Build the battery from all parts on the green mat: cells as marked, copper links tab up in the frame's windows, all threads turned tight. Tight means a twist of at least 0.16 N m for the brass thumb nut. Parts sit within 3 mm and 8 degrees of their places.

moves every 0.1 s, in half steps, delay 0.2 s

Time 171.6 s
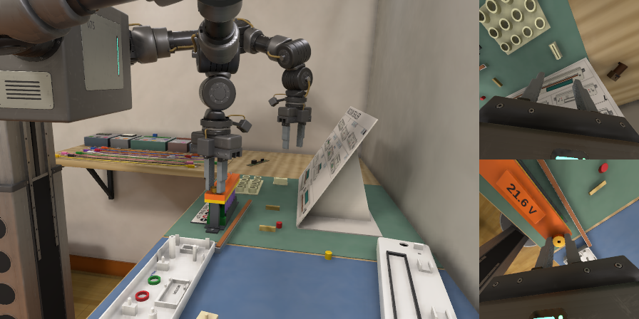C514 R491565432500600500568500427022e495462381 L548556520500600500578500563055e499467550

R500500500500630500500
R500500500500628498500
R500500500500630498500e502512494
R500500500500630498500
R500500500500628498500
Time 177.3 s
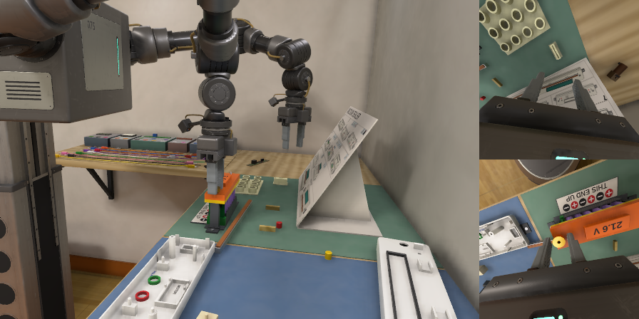C514 R491566432500600500511500599031e494455385 L548556520500600500578500563055e499467550

R500498500500478500483
hold
hold
hold
R500500500500516500500
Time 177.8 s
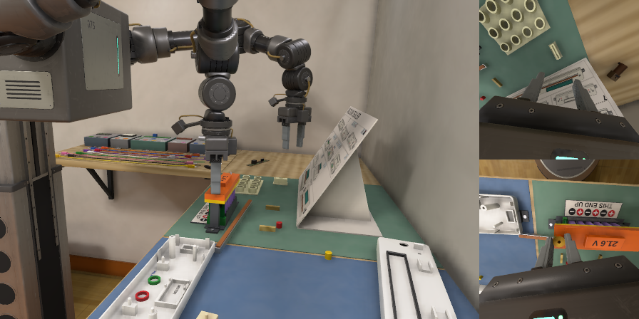C514 R491566432500600500490500599022e494454386 L548556520500600500578500563055e499467550

R500500500500542500500
R500500500500574500500
R500500500500602500500
R500500500500620500500e502512492
R500500500500628500500
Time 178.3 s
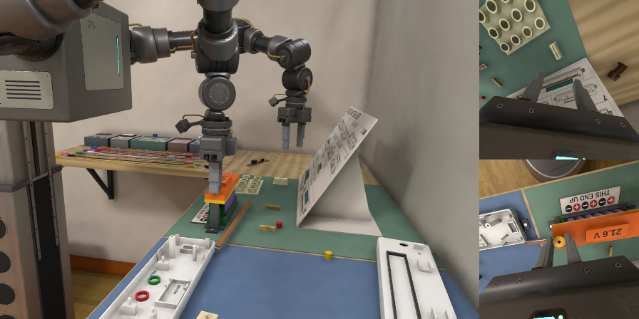C514 R491566432500600500522500598022e494455386 L548556520500600500578500563055e499467550

R500500500500628500500
R500500500500628500500e504512490
R500500500500630500500
R500500500500628500500
R500500500500628500500e502512492
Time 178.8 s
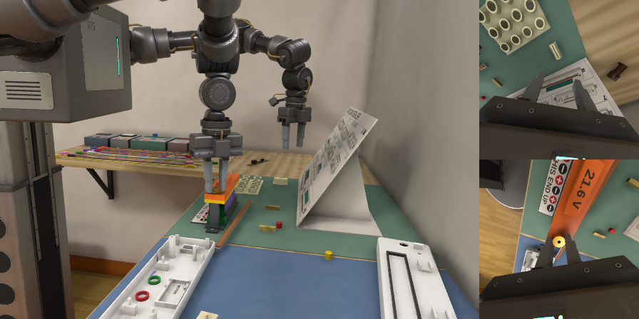C514 R491566432500600500595500532022e495458383 L548556520500600500578500563055e499467550

R500500500500628500500
R500500500500630500500
R500500500500630500500e502514490
R500500500500630500500
R500500500500630498500e502508492
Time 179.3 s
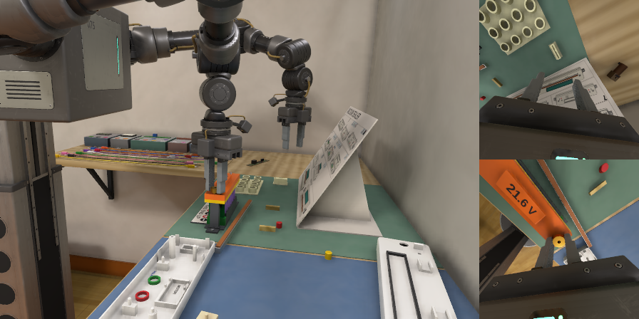C514 R491566432500600500575500434022e495462381 L548556520500600500578500563055e499467550

R500500500500630498500
R500500500500628498500
R500500500500628498500e502512494
R500500500500628500500
R500500500500628500500
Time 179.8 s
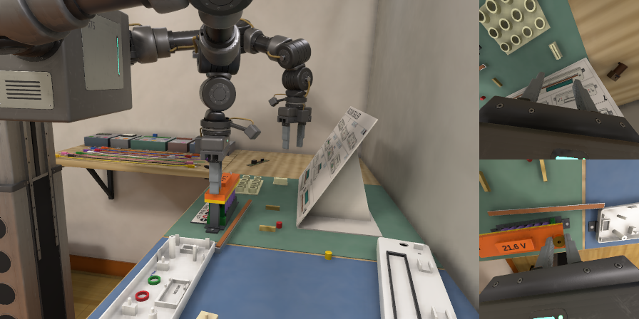C514 R491566432500600500481500402022e496465380 L548556520500600500578500563055e499467550

R500500500500630500500e500510498
R500500500500628500500
R500500500500630500500
R500500500500630500500
R500500500500628500500e500510500
